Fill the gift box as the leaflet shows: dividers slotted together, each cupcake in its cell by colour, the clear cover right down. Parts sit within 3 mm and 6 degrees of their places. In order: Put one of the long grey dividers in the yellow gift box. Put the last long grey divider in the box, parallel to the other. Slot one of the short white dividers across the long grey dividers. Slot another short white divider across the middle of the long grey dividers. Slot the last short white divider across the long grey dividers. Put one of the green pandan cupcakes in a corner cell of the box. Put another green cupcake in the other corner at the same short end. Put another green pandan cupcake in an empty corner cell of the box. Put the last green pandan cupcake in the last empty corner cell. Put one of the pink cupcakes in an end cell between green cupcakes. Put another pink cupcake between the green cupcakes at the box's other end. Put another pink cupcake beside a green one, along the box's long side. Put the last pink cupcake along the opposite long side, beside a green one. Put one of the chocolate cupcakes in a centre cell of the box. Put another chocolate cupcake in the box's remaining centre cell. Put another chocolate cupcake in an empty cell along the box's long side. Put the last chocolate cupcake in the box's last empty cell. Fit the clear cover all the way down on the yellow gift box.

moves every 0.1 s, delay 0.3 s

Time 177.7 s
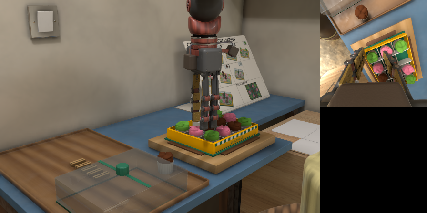C516 R524569459500600501459499591052e535437377

R471503475499493500500
R480505482
R488505490500498501500
R496504495
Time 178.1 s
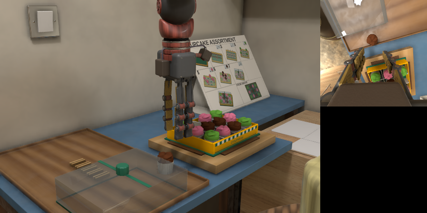C516 R508571446500600501448500585052e527433369

R500500497
hold
hold
R500505499
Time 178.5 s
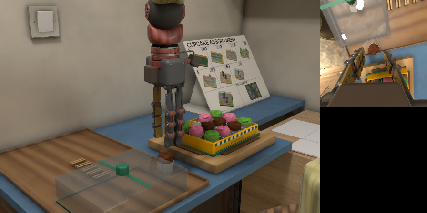C516 R503573442500600500445500584052e524433368

R500513500
R500519499
R500520499
R500517498
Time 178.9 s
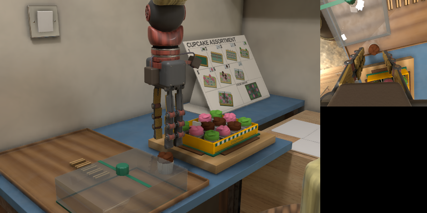C516 R503575442500600500445500584052e524433368

R500511499
hold
R501500498
R501498499500500500478
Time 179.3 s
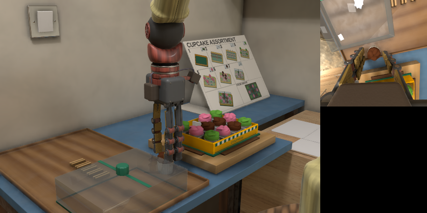C516 R503584443500600500445500584052e523438372

hold
hold
hold
hold
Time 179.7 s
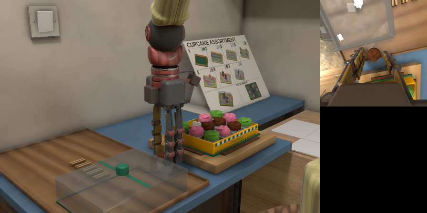C516 R503584442500600500445500584052e523439373

hold
hold
hold
hold
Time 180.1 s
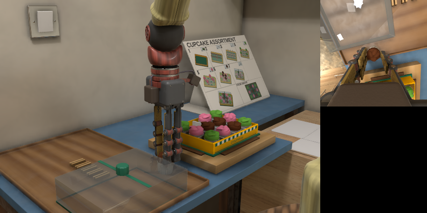C516 R503584443500600500445500584038e523439373

hold
hold
R501489499
R501479500500501500500
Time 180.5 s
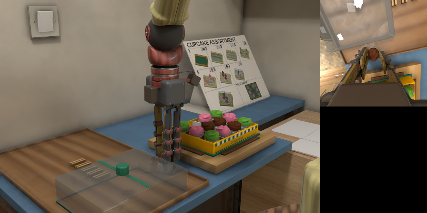C516 R503584443500600500445500584033e523439373

R503468504500504500500
R505464508500507500500
R506469511500512500500
R506479512500517500500
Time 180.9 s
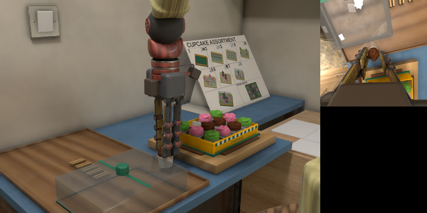C516 R503580443500600500446500584032e523437371

R506486513500519500500
R506489512500519500500
R506490511500519500500
R507491511500519500500
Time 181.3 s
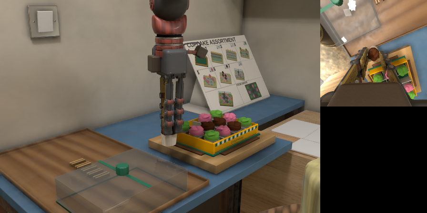C516 R505568448500600500465500594032e526432369

R507492511500519500500
R506493511501519500500
R506495511500519500500
R506495511500519500500
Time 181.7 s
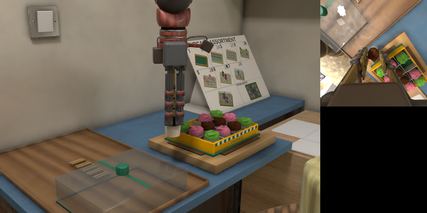C516 R508564454500600500493500600032e527433371

R506496512501519499500
R507497511501519499500
R507497511500519500500
R506496512500519501500
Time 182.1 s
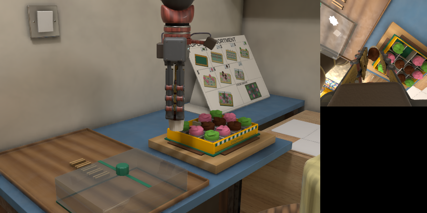C516 R510563459500600500522500598032e528435373

R506497511501519500500
R506498510501519500500
R506498511500519500500
R507499511500519500500
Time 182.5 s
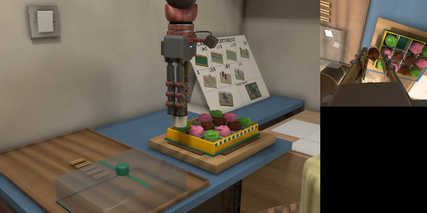C516 R513562465500600500549500587032e529437377

R507498512501519500500
R506498511501518500500
R506498511500518500500
R506499511500519500500
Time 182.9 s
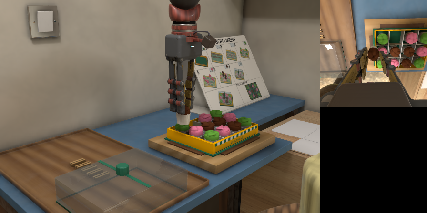C516 R516562470500600500572500569032e530440380

R506499512500519500500
R506498512501519500500
R507498511501519500500
R507498510501519500500
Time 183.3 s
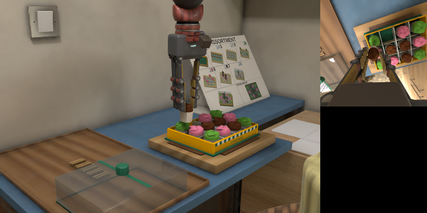C516 R518563476500600500589500546032e531444383

R507499510500519500500
R506499512500519500500
R506500512500519500500
R506500511501518500500
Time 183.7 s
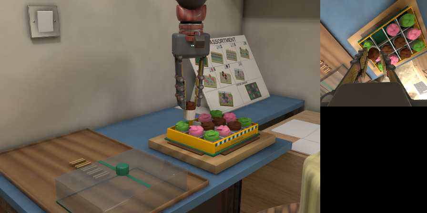C516 R521563481500600500598500518032e532447387

R505499509501516500500
R505499507501513500500
R505501506501508500500
R504503506500504500500
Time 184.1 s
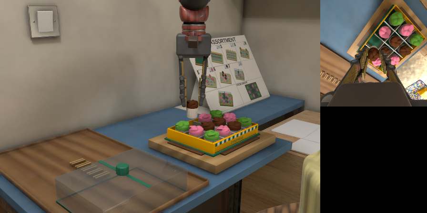C516 R523563487500600500600500491032e533452390

R503502503500502500500
R501499501
hold
hold
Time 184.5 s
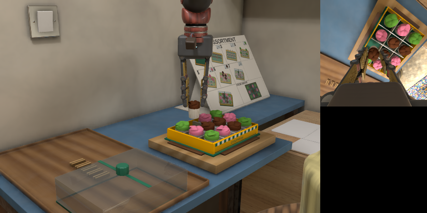C516 R525565490500600500598500479032e534455393

hold
hold
hold
hold
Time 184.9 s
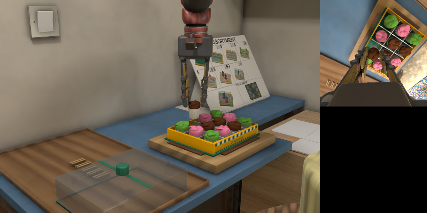C516 R525565491500600500598500479032e534456393

hold
R501505498
R500513498
R500520497
R500520498
R501516498
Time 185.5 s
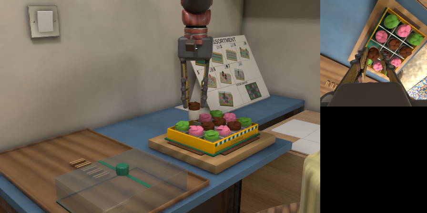C516 R525567491500600501598500479032e534456393

R501511498
R501508498
R501505498
R501502499
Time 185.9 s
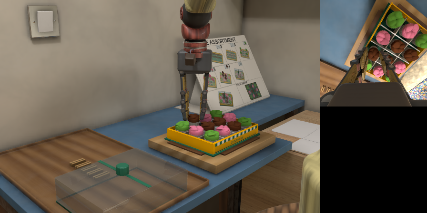C516 R524575491500600500598500479032e534460395

hold
hold
R501499501
R501498502
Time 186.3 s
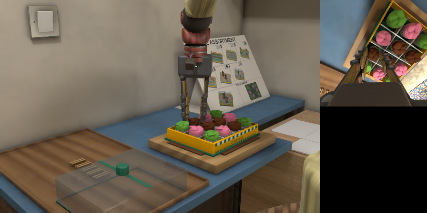C516 R525578490500600501598500479032e534462396

R501498502
hold
hold
hold
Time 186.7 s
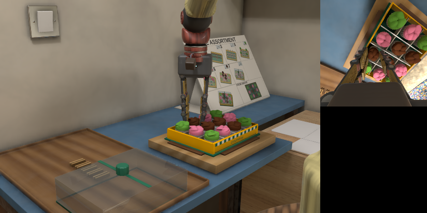C516 R525578491500600500598500479032e534463396

R500498497
R500498496
hold
hold
hold
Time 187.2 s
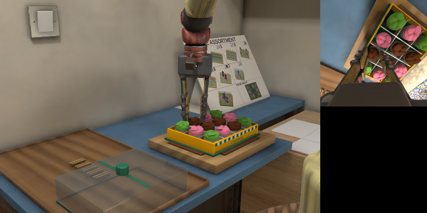C516 R525578491500600501598500479032e534463396

R500498499500500500511
hold
hold
hold
R501498498
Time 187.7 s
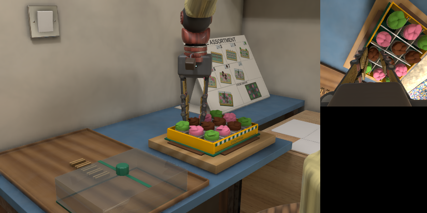C516 R525578491500600500598500479032e534463396

hold
hold
hold
hold
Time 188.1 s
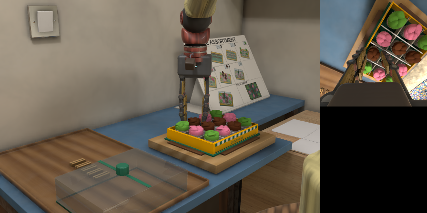C516 R525578491500600500598500479043e534463396

hold
R500489499
R499480496
R493474486500502500500
R486476472499504500500
R479481461500507500500
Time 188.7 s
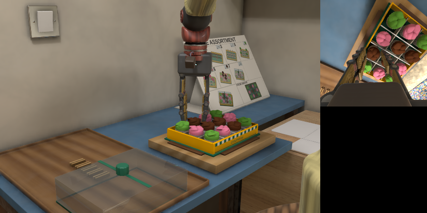C516 R524575491500600501598500479043e534462396

R476487454500510500500
R474492452500511500500
R474495453499511501500
R474497452499511501500
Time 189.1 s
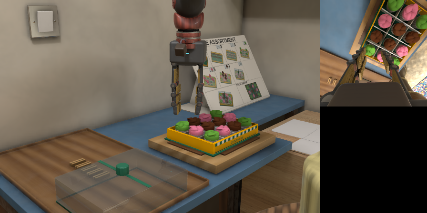C516 R517567478500600501596500471043e531449388

R474498452499511500500
R473498451499510500500
R474498451499510501500
R474498452499511501500
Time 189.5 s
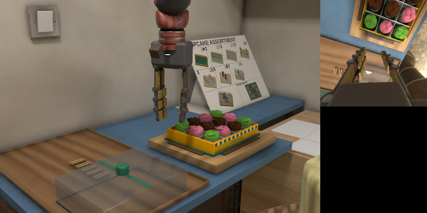C516 R506566458500600501590501456043e526437375

R474498452499511500500
R474498452499511500500
R475498453499510501500
R478498459499509501500
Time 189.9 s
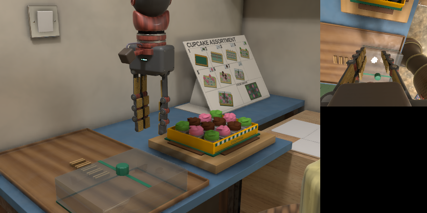C516 R494566437500600501581501442043e522429363

R482498466499507501500
R487498475499504500500
R491498484500502500500
R496499492
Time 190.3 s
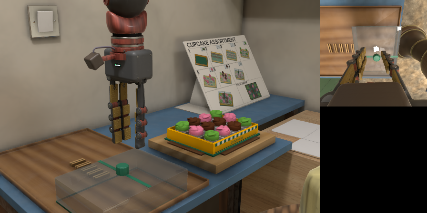C516 R483566418500600501572501431043e517423352

hold
R501498499
hold
R501499498
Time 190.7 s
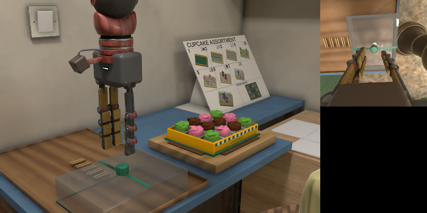C516 R480566413500600501570501429043e516422348

R501506498
R501514498
R501519499
R501521499
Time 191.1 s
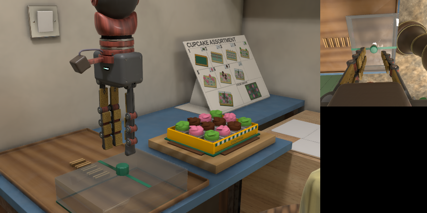C516 R480566413500600501570501429043e516422348

R501517498500499501500
R501511498
R501504498500500500500
hold
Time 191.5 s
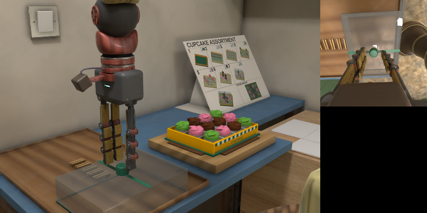C516 R480575412500600500570500429043e514426352

hold
R500498499500500500468
hold
R501499499
hold
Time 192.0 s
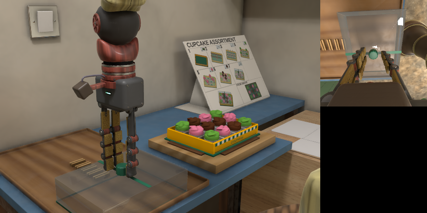C516 R480578412500600500570500429043e513428354

hold
hold
hold
hold
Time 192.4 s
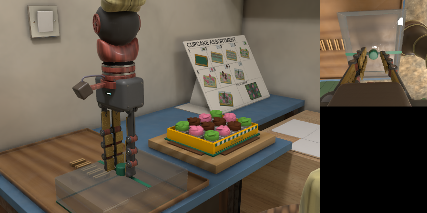C516 R480578412500600500570500429036e513428354

hold
hold
R500492499
R500484499
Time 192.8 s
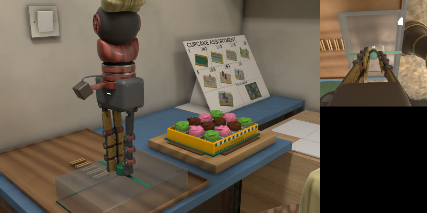C516 R480578412500600500570500429024e513428354

R501475499
R503467501
R507459508
R513457515500500500500
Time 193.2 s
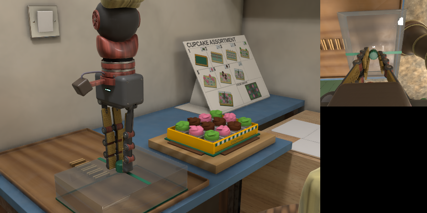C516 R480575413500600500570500429024e514426353

R521469526
R528485535
R532496540
R533498540
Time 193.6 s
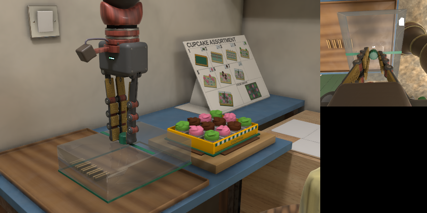C516 R483559416499600500570501429024e519419347

R533498539
R533497538
R533498538
R532498539
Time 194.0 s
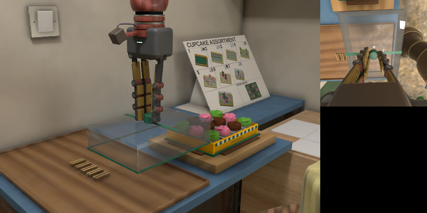C516 R496556433499600499570500429024e524422355

R532498539
R532498539
R533498539
R533498538
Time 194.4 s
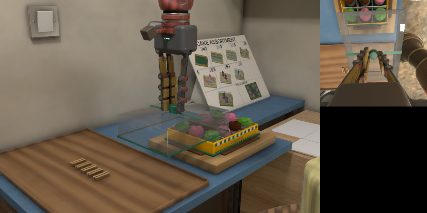C516 R510556450499600499570500429024e529428366

R532498538501501500500
R530498537
R527499532
R522500526
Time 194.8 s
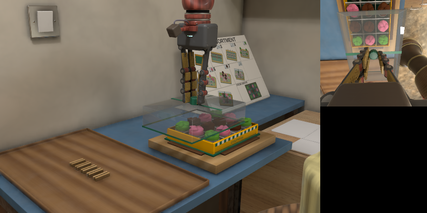C516 R523556466499600499570500429024e535436377

R515502517
R509503509
R504501503
hold
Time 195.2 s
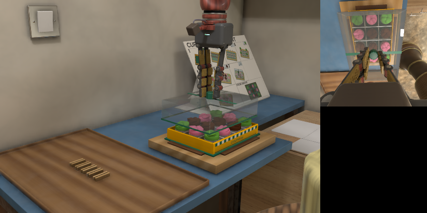C516 R536556483499600499570500429024e540445386

hold
hold
hold
hold
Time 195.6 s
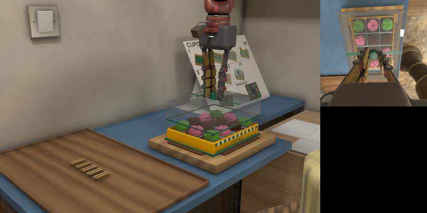C516 R538558486499600500570500428024e541448388

R500500498
R499501497
R498503496
R499503497
R500503498
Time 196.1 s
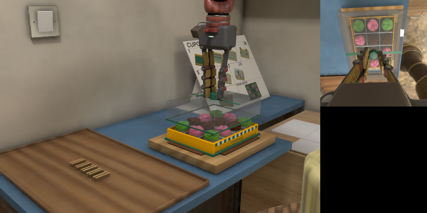C516 R538558486499600500570500428024e541448388

R501503499
R501504499
R501504498
R501504498
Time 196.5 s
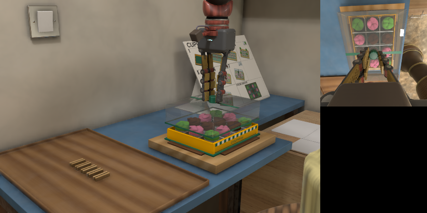C516 R537560485499600500570500428024e541448389

R501504498
R500504498
R500503498
R500503498
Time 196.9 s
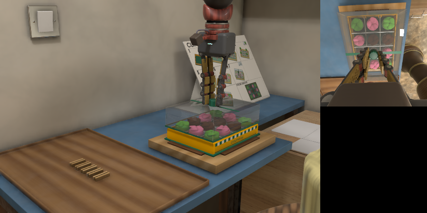C516 R538563485499600500570500428024e541450389

R501504499
R501504499
R501503499
R500502498
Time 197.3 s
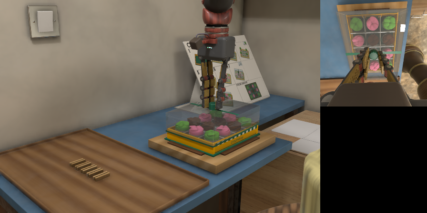C516 R537565485500600500570500428024e541451390

R500503498
R500503498
R501504498
R501504498
